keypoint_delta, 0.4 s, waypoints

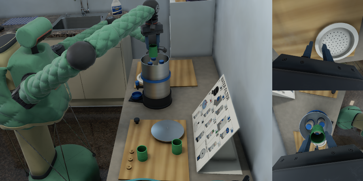R 40 611 1417, 0 100 -1, -97 0 -25, 47. L 49 914 1748, 0 100 0, -49 0 -87, 32. Base. Camera 984, -4 53 85, 100 8 0

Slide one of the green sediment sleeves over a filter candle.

R500518549497499499508500505 L500499500 B500500500
